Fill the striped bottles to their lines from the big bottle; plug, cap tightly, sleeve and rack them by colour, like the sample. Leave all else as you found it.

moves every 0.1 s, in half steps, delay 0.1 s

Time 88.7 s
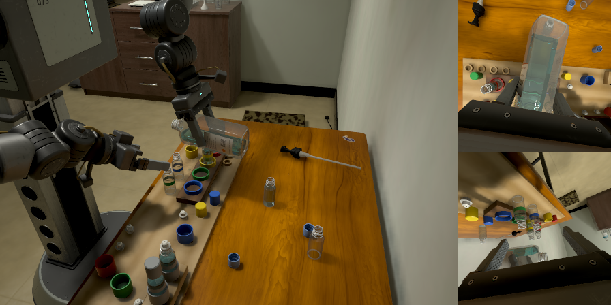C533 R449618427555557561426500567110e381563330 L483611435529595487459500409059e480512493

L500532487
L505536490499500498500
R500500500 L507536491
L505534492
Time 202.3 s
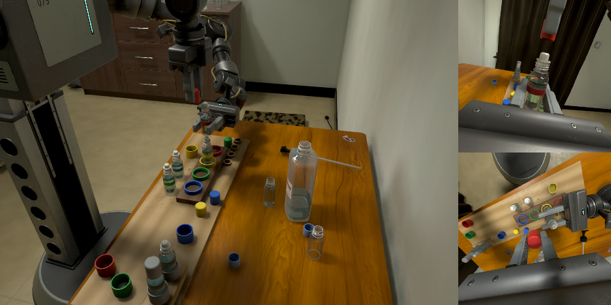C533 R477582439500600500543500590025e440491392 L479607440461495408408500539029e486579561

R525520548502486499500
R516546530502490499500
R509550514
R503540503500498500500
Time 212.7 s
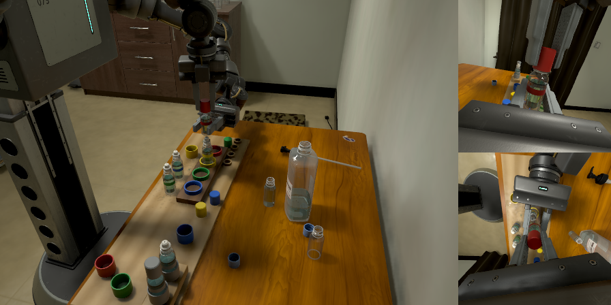C533 R482595447500600500600500501025e444491409 L479607440461495408408500539029e486579561

R499500498500608500500
R500500500500610500500
R500500500500610500500
R500500500500608500500
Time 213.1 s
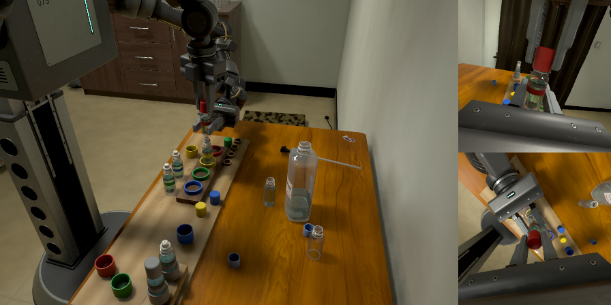C533 R482595447500600500576500435025e446495405 L479607440461495408408500539029e486579561

R500498500500610500500
R500498500499610498500
R500498500499610498500e505518492
R500500500500610500500
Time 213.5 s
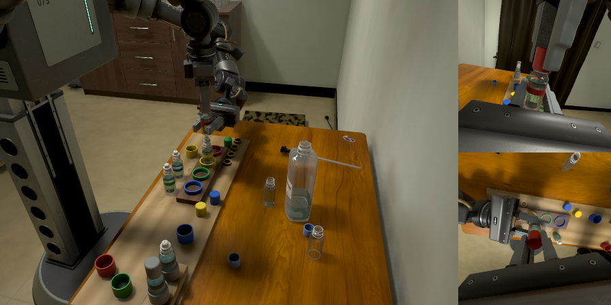C533 R482595447500600500501500400025e447501401 L479607440461495408408500539029e486579561

R500498500500608500500
R500498500500610500500
R499498498498610501500e505516496
R499500498498610501500e501500502
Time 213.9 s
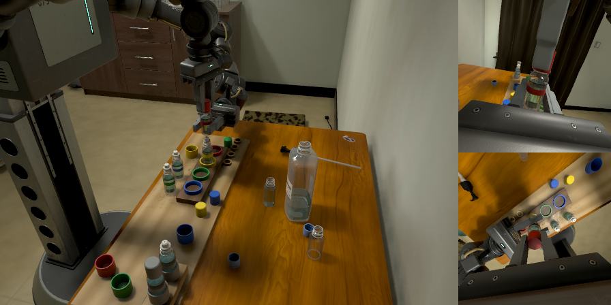C533 R482595447500600501440500420025e449505399 L479606440461495408408500539029e486579561

R500498500498610501500
R500498500497608499500e498490505
R500498500498608501500
R499498498498610501500e499494503
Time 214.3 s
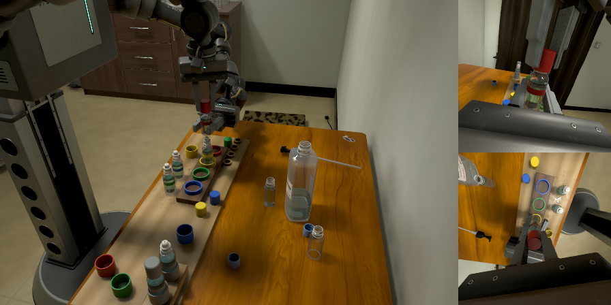C533 R482596447500600501400500493025e449506399 L479607440461494408408500539029e486579561

R499498498498606501500e497490503
R499498498498600501500
R500496500498590501500e499498503
R501498502500580500500e498494501
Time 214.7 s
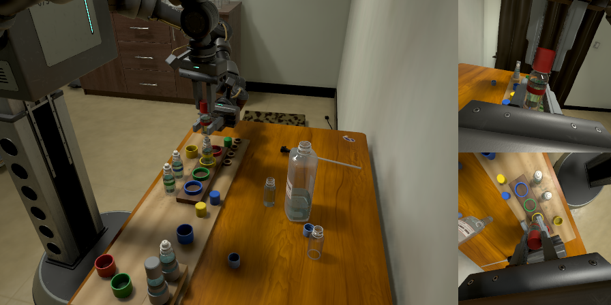C533 R482595447500600500420500560025e449505399 L479607440460495408408500540029e486579560

R500498500500560500500
R500498500500534500500
hold
hold
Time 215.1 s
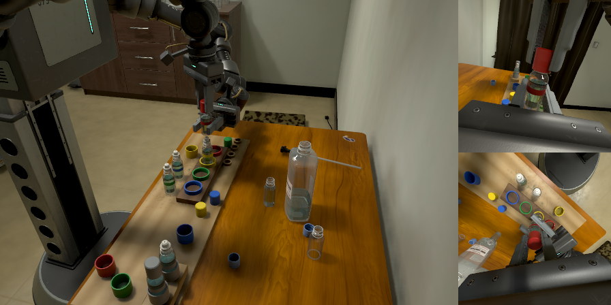C533 R482596447499600500443500582025e449505400 L479607440460495409409500541028e486578560

hold
hold
R500496500
hold
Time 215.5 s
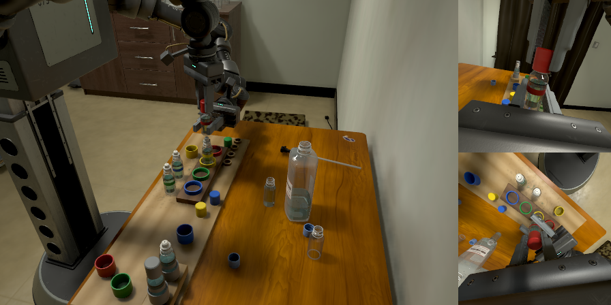C533 R482596447499600500443500582025e449505400 L479607440460495409408499540028e486578560

hold
R500496500
hold
hold
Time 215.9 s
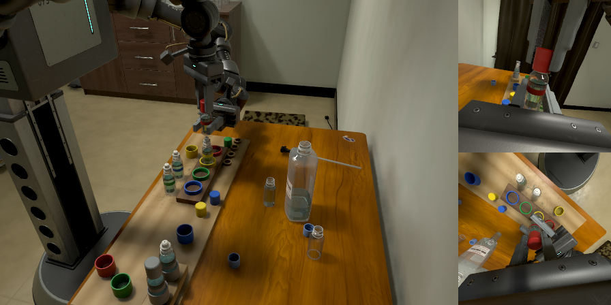C533 R482595447499600500443500582025e449505400 L479606440460495409408500540028e486578560

R500496500502504499510
hold
hold
R500498500500502500500
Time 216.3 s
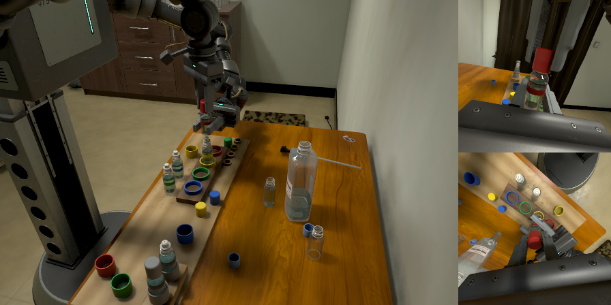C533 R482595447500600500444500583029e449505399 L479607440460495409408500540028e486578560

hold
hold
R499500498500488500500
R499500498500466500500
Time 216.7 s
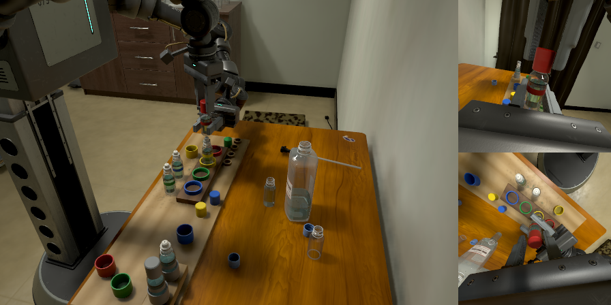C533 R482595447500600500444500583035e449505399 L479607440461495408408500539028e486579561

R500500500500450500500
R499502503500444500500
R498502501500442500500e495486504
R499502498500442500500
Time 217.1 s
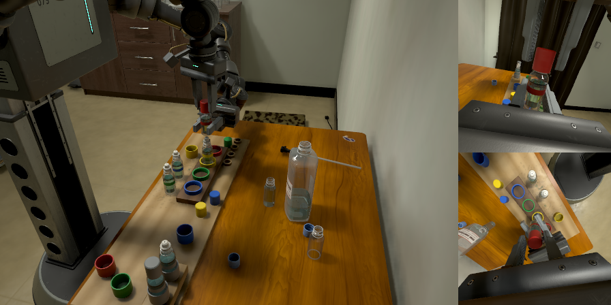C533 R482595447500600500420500560035e448504400 L479607440461495408408500539028e486579561

R500500500500454500475
R500500500500476500500
hold
hold
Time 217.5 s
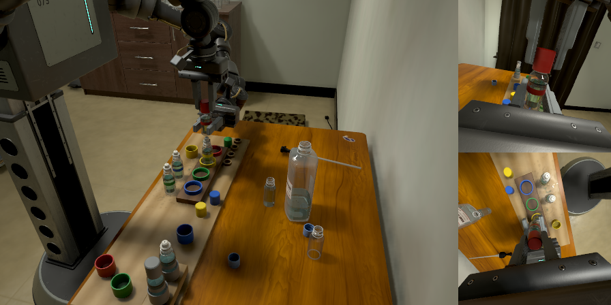C533 R482595447500600500407500537026e448502401 L479607440461495408408500539028e486579561

hold
hold
R500500500500512500500
R500500500500534500500
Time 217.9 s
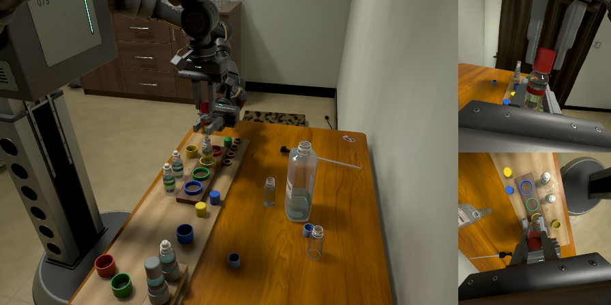C533 R482595447500600500407500537025e448502401 L479607440461495408408500539028e486579561

R500500500500552500500
R500500500499560498500e502508495 L499500498500496500500
R500498500499562498500
R500498500500562500500 L500500500
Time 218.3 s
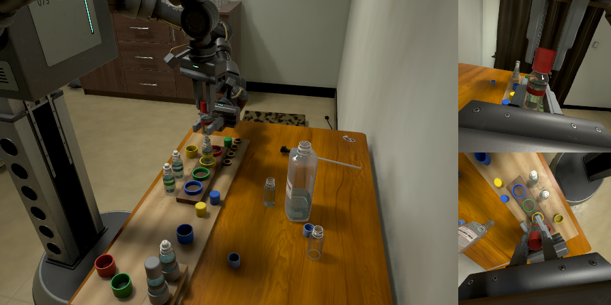C533 R482595447500600500424500565025e448504400 L479607440460495409408500540030e486579560

R500500500500550500500
R501500497
hold
hold
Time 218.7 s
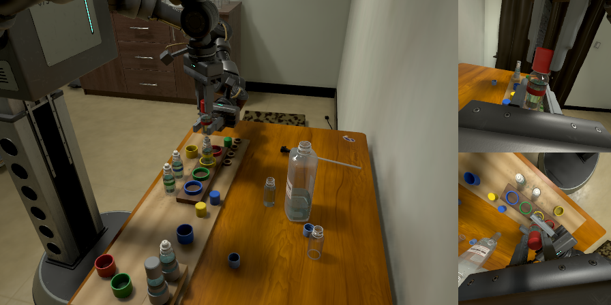C533 R482595447500600500443500582025e449505399 L479607440461495408408500539029e486579561

R499498498500502500500
hold
R502500499500502500510
hold
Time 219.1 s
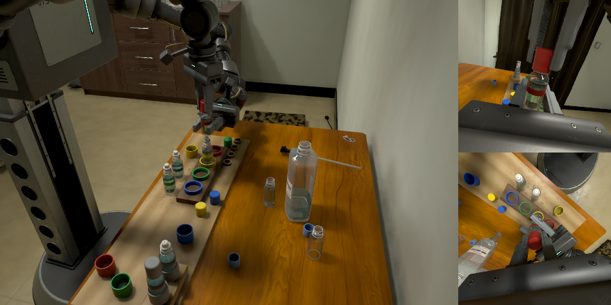C533 R481595447499600500444499583025e449506399 L479607440461495408408499539029e486579561

hold
hold
R498498501499496498500
R498500501499476498500
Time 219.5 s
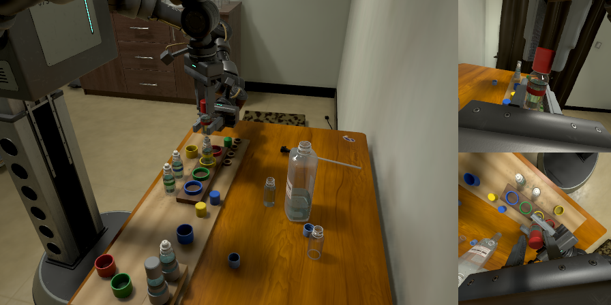C533 R482595447500600500444500583035e449506399 L479607440462495408408500538029e485579561

R500500500500456500500
R500500500501444502500e495486504
R500500500500442500500
R497502499500442500500
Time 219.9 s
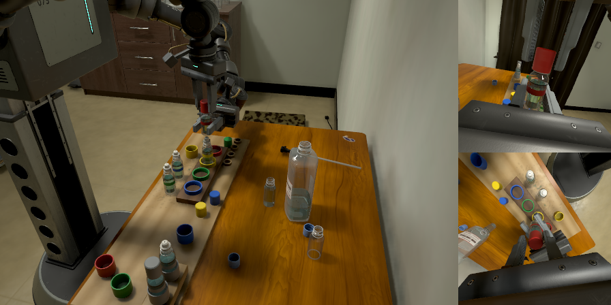C533 R482595447500600500422500563035e449504400 L479607440462495408408500538029e485579561

R498500501500446500475
R500500500500464500500
hold
hold
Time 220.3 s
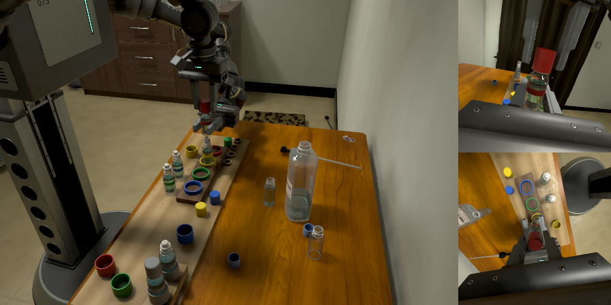C533 R482595447500600500407500537034e448502401 L479607440462495408408500538029e485579561

hold
hold
R500500500500504500500
R500500500500522500500
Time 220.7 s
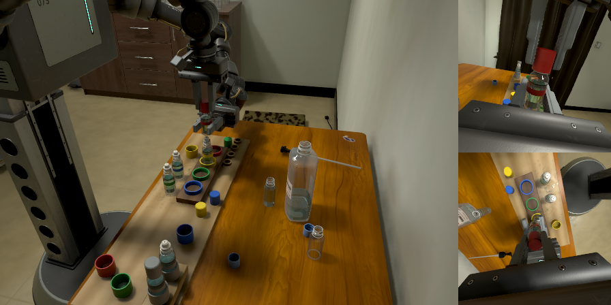C533 R482596447500600500407500536025e448502401 L479607440461495408408500539029e485579561

R500500500500544500500e500504496
R499500498500556500500
R499500498500558500500
R501500497500560500500
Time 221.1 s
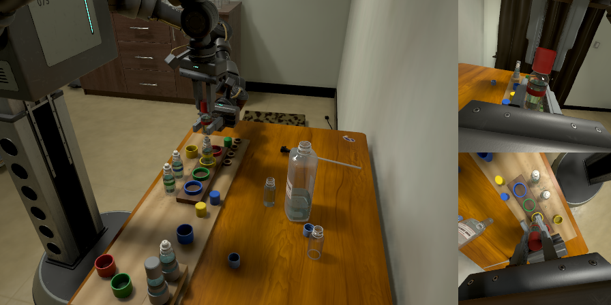C533 R481596447500600500420500560025e448503400 L479607440460495408408500540028e486579560

R502500499500558500500
R502500499500540500500
R502500499499520498500
hold
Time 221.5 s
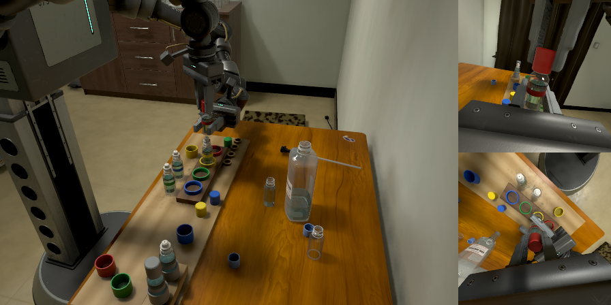C533 R481596447499600500442499581026e449506399 L479607440460495408408499540028e486579560

hold
hold
R504500499500526500500
R502500499500548500500e501504497
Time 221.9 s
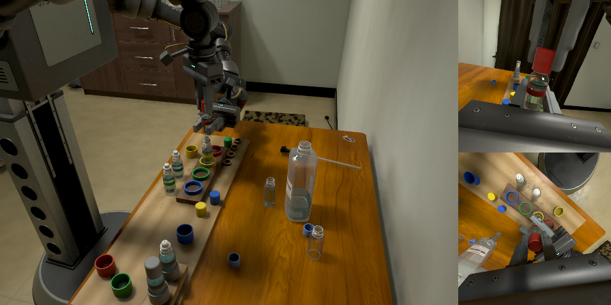C533 R481596447500600500443500582026e449506399 L479607440460495408408499540028e486579560

R501500497499560498500
R501500497499560498500
R501500497500560500500
R502500495500558500500e499500498
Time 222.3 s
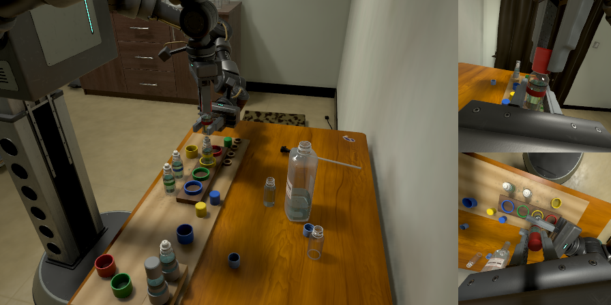C533 R481595448500600500478500598025e449507399 L479607440460495409408499540030e486579560

R502500495500540500500
hold
hold
hold
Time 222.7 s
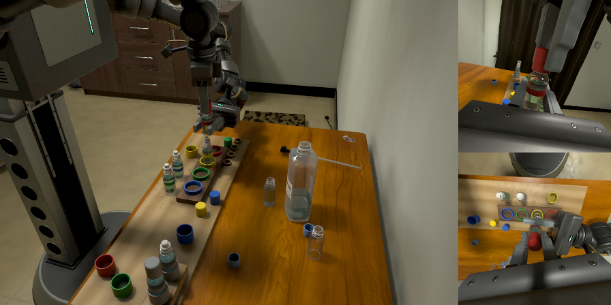C533 R481595448500600501500499600025e449507398 L479607440461495408408499539029e486579560

R503500497497502499510
hold
hold
hold
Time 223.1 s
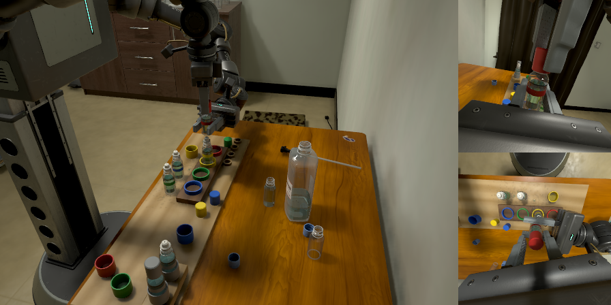C533 R482596447500600500500500600035e449507399 L479607440461495408408500539029e486579561

R500500500500494500500
R500500500500466500500
R500500500500436500500
R498500501500416500500
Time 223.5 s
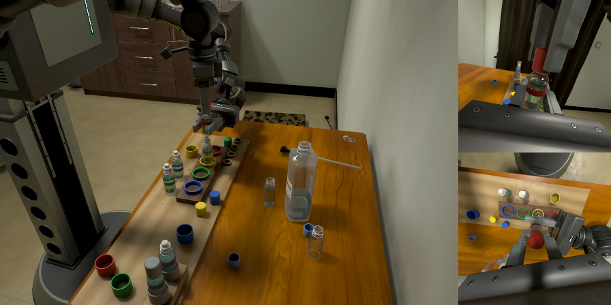C533 R482596447500600500492500600035e449507399 L479607440462495408408500538029e485579561

R498500501500410500500e494480507
R498500501500410500500
R500500500500410500500
R500500500500414500500e495480508
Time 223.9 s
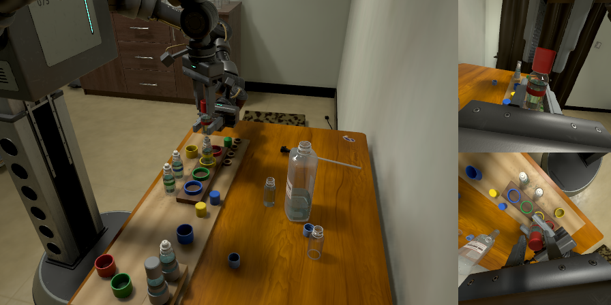C533 R482596447500600500431500573035e448504400 L479607440462495408408500538029e485579561

R500500500500426500475
R500500500500454500500
R500500500
R500500500500496500500
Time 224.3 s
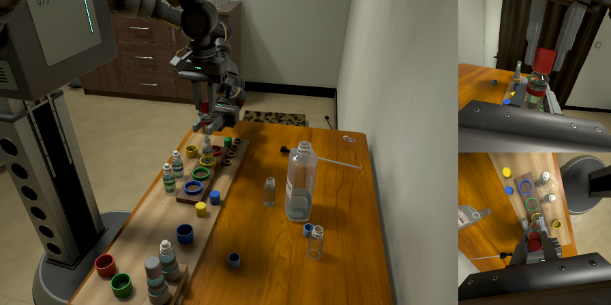C533 R482596447500600500407500538026e448501402 L479607440462495408407500538029e485579561

R500500500500502500500
R500500500500522500500 L498500501500504500500
R500498500500544500500 L500498500
R499500498500556500500 L500498500500498500500
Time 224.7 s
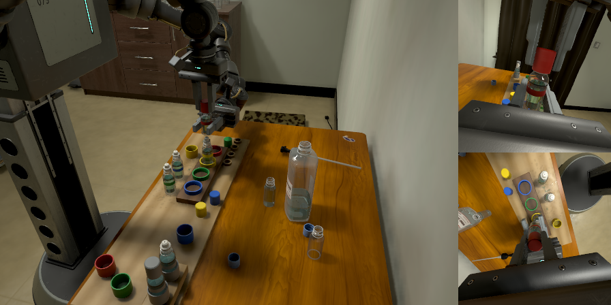C533 R482596447500600500409500541025e448501402 L479607440461495408408500539029e486579561

R499500498500558500500e502510493 L500500500
R499500498500558500500
R502500499500558500500
R501500497500542500500
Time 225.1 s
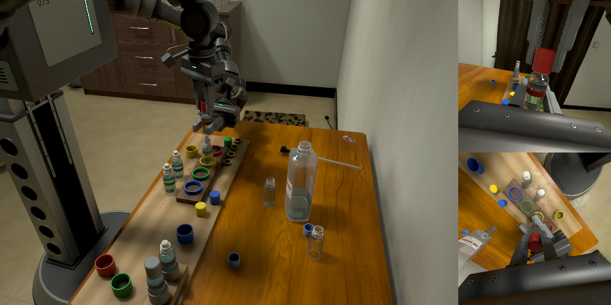C533 R481596448500600500434500575025e448503400 L479607440460495409409500540029e486579560

hold
R501500497
hold
hold
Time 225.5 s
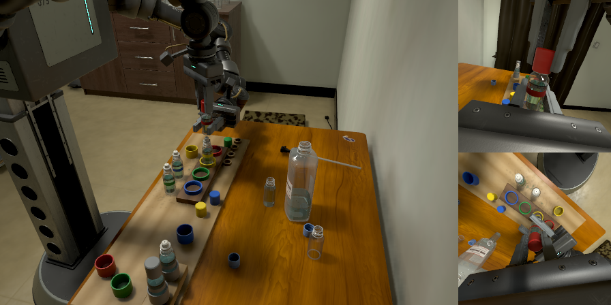C533 R481596448499600501443499582025e449505400 L479607440460495408408499540029e486579560

L500500500499498498523
hold
hold
hold
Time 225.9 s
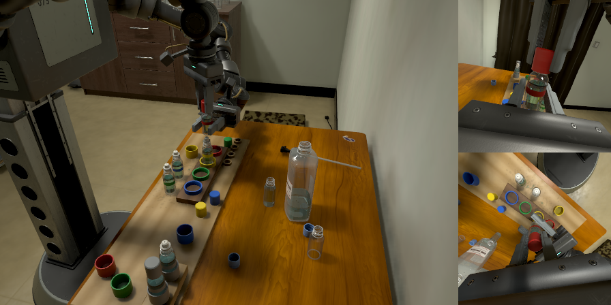C533 R482596447500600500444500583025e449505399 L479607440460495409408500540034e486579560

L498500501500498500500
hold
R497496497500496500500 L503500507
R494492489500490500500 L509500518
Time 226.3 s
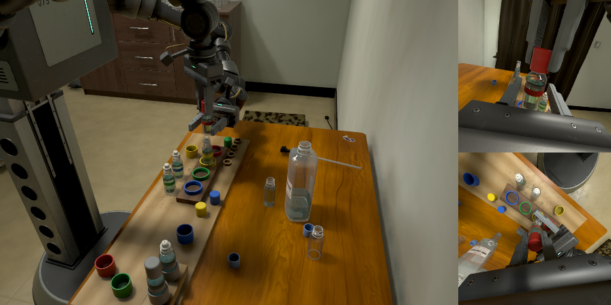C533 R482596447500600500444500583025e449505400 L479607440461495408408500539052e486579561

R483488472500480500500 L517502539
R470486447500470500500e477476449 L524502564
R457488426500460500500e466472427 L525502584500496500500
R449494410500454500500e458476416 L520500597502494499500
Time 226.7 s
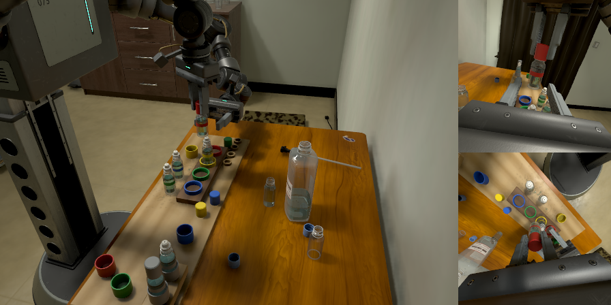C533 R478594440500600500432500573025e446502394 L482607450461495408408500539052e485577566

R445498405500452500500e454484411 L508498602504490499500e477468592
R443500404500452500500e447486411 L498498603504486499500e468466597
R442500402500452500500 L489498607504482499500
R443502404498452501500 L484502606504482499500
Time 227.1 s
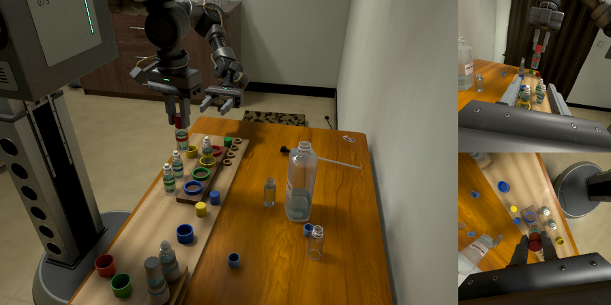C533 R468593423500600500413500550025e437498376 L484607468468497405405500532052e480572585

R445508405498452501500 L486500604504482499500
R446518407500452500500 L487500597502484499500
R448528406501450502500e438516425 L490500581500486500500
R448536408500450500500e438520431 L493500556500490500500
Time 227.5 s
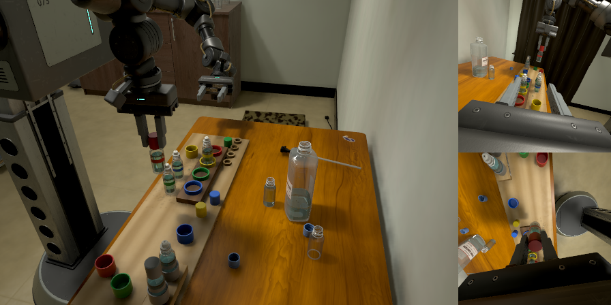C533 R455596402500600501401500515025e424499359 L481607491482500402402500518052e469566604

R448540408498450501500 L495500532
R447542411498452501500e433546429 L499500513
R449540410500452500500e424558428 L499500503500500500500
R449540410500452500500
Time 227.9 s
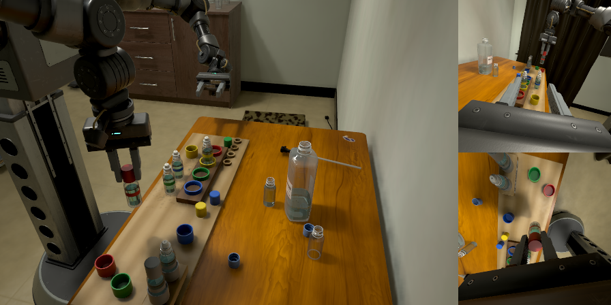C533 R445604384500600500402500480025e411505345 L480607497485500401401500515052e464563610

R450540412500452500500
R453540421500454500500
R464536439498462501500e442542466
R476528460497474499500e462536478
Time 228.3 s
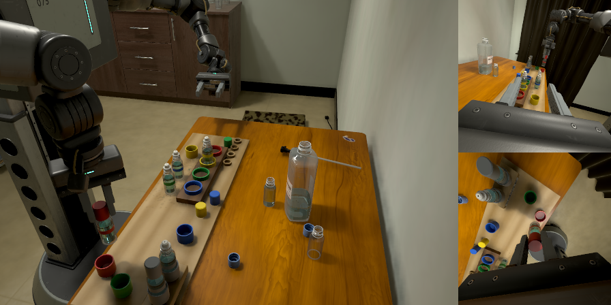C533 R436611368500600501412500453025e395515333 L480607497485500401401500515052e463563610

R490518478497484499500e481524488
hold
hold
hold
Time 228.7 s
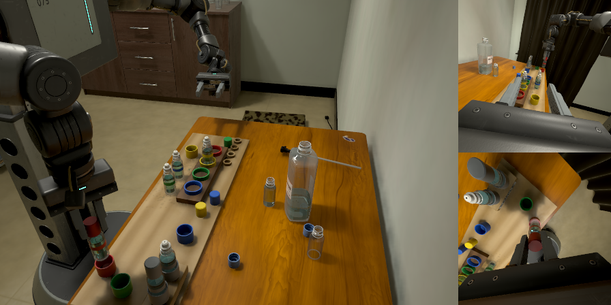C533 R433615363500600500419500442025e390520330 L480607497485500401401500515052e464563610

R498500501
hold
hold
hold
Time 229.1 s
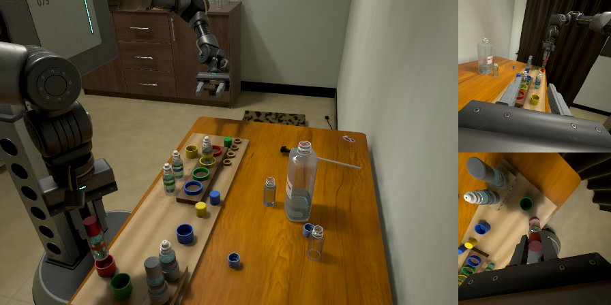C533 R433615363500600500419500442025e390520330 L480607497485500401401500515052e464563610

hold
hold
hold
R502500499
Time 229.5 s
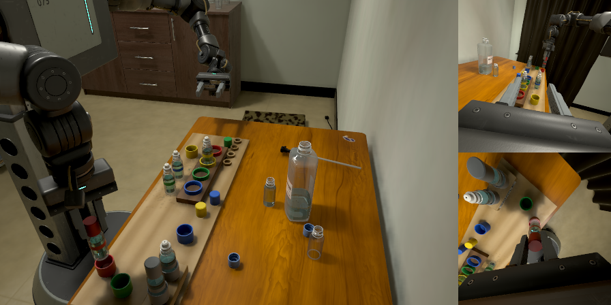C533 R433615363500600500419500442025e390520330 L480607497485500401401500515052e464563610

hold
R501500502
hold
hold
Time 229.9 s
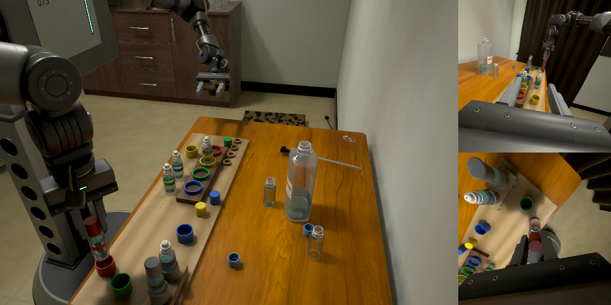C533 R433616363500600500419500442025e390520330 L480607497485500401401500515052e464563610

hold
R500506500
R500514500
R500522500
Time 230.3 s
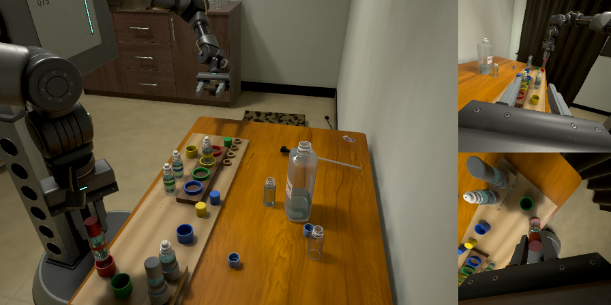C533 R433616363500600500419500442025e390520330 L480607497485500401401500515052e464563610

R500526500502500499500
R500530500
R498530501
R498530501e506530500
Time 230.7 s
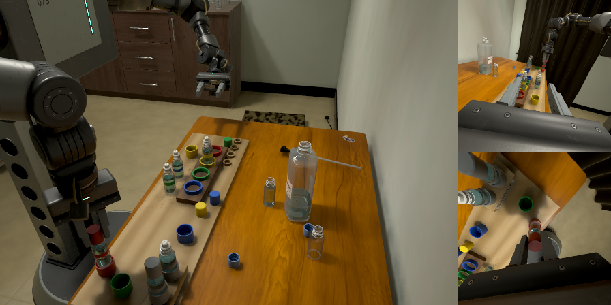C533 R433621363500600500419500442025e391524330 L480607497485500401401500515052e464563610

R500532500e506534500
R500528500e501526497
R500520500
R500512500500500500500
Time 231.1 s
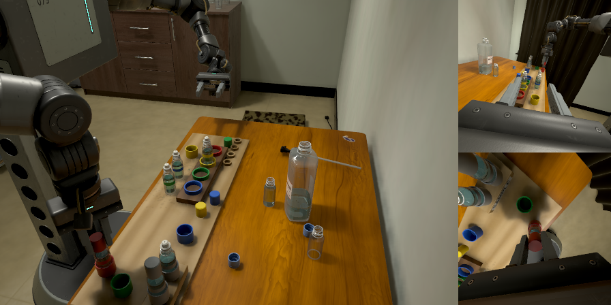C533 R433627363500600500419500442025e392529329 L480607497485500401401500515052e464563610

R500508500
hold
hold
R505498509500498500500
